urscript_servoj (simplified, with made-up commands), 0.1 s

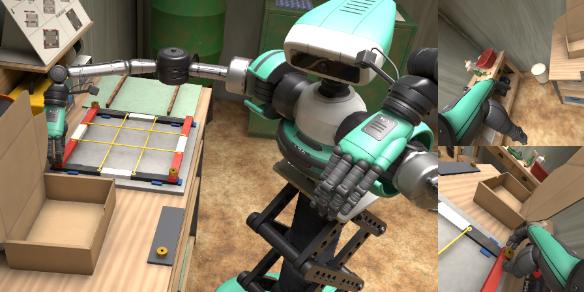R joints 96 57 -89 44 125 -74 -72, 603 -457 922, 0 0 -100, 59 80 0, 30, tips 15 24 124, 24 70 126, 6 70 125, -10 40 66, -21 40 59. L joints 116 66 -48 104 88 -115 34, 413 323 1268, 0 0 -100, -100 0 0, 96, tips 15 12 123, 21 -106 124, 4 -106 125, -13 -107 122, -28 -104 102. Torso joints 220. Base. Camera 933 633 1701, -53 -64 -55, -80 59 9
right: servoj([1.6758, 0.9906, -1.5481, 0.7675, 2.1773, -1.2984, -1.2547])
right: rq_move(174)
right: set_thumb([0.015, 0.024, 0.124])
right: set_index([0.024, 0.070, 0.126])
right: set_middle([0.006, 0.070, 0.125])
right: set_ring([-0.010, 0.040, 0.066])
right: set_little([-0.021, 0.040, 0.059])
left: servoj([2.0174, 1.1606, -0.8311, 1.8124, 1.5287, -2.0015, 0.5927])
left: rq_move(0)
left: set_thumb([0.015, 0.012, 0.123])
left: set_index([0.021, -0.106, 0.124])
left: set_middle([0.004, -0.106, 0.125])
left: set_ring([-0.013, -0.107, 0.122])
left: set_little([-0.028, -0.104, 0.102])
set_torso([0.220])
set_base([0.000, 0.000, 0.0000])

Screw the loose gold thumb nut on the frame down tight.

right: servoj([1.6709, 0.9185, -1.5290, 0.6359, 2.1898, -1.3982, -1.3884])
right: rq_move(173)
right: set_thumb([0.014, 0.024, 0.124])
right: set_little([-0.021, 0.039, 0.059])
left: servoj([2.0197, 1.1600, -0.8296, 1.8144, 1.5307, -2.0044, 0.5954])
set_base([0.000, 0.000, 0.0003])
